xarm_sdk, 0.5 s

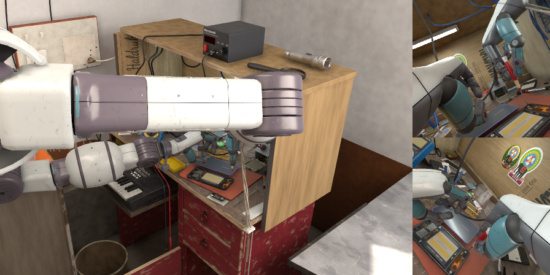R 804 1 860, 3 8 -100, 80 60 7, 0, tips 22 44 153, 25 70 155, 9 56 79. L 793 100 829, 71 -25 -65, -66 5 -75, 0, tips 24 -45 133, 27 -72 135, 9 -54 93. Base. Camera -74 -853 1592, 58 66 -47, 76 -65 3
right.set_servo_cartesian([803.8, 1.2, 859.9, 175.8, -2.6, 126.9])
right.set_gripper_position(0)
right.move_thumb(21.6, 43.9, 152.9)
right.move_index(24.6, 70.0, 154.9)
right.move_middle(8.8, 55.7, 78.8)
left.set_servo_cartesian([793.4, 100.4, 829.4, -131.3, -7.5, -102.7])
left.set_gripper_position(0)
left.move_thumb(24.1, -45.0, 133.3)
left.move_index(26.9, -71.7, 135.5)
left.move_middle(8.6, -54.3, 92.9)
base.move(0.0, 0.0, 0.0)

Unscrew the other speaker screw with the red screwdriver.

right.set_servo_cartesian([800.5, 0.3, 861.2, 175.7, -2.5, 90.7])
right.move_thumb(23.2, 56.9, 148.9)
right.move_index(26.3, 55.8, 150.0)
right.move_middle(8.8, 55.7, 78.7)
left.set_servo_cartesian([793.2, 100.2, 829.5, -131.2, -7.5, -102.7])
left.move_thumb(23.7, -44.6, 133.5)
left.move_index(26.7, -71.9, 135.6)
left.move_middle(8.3, -54.4, 92.4)
base.move(-0.1, 0.0, 0.0)
